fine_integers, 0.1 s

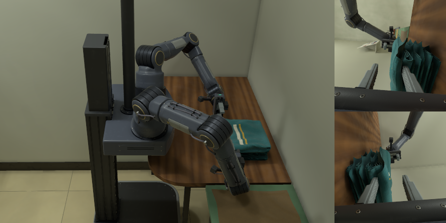R 405 -197 96, 0 100 0, 0 0 100, 50. L 405 25 102, 0 -100 0, 1 0 -100, 50. Base. Camera 59 -1469 1163, 5 82 -57, 100 -4 3
40533,-19719,9594,-22,22170,22193,4990,40549,2535,10207,107,22178,-22233,4994,0,0,0

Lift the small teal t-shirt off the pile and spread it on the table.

40480,-18947,9728,-19,22160,22202,4993,40484,1860,10189,103,22176,-22232,4996,-10,-4,1
